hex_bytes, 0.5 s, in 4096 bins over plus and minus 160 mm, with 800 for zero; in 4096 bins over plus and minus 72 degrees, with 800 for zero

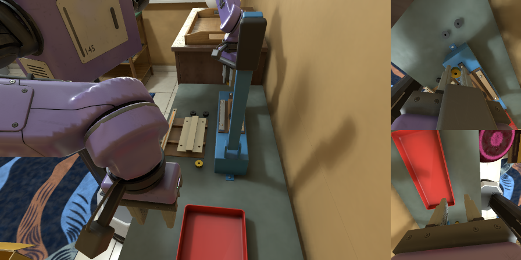R -80 340 158, 0 100 0, -99 0 13, 40. L 115 392 704, 0 100 0, 60 0 -80, 24. Base. Camera 524, -3 67 74, 100 4 0

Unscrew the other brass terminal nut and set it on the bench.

80080080080080080093386E51D8807FA809E07CC5800800800
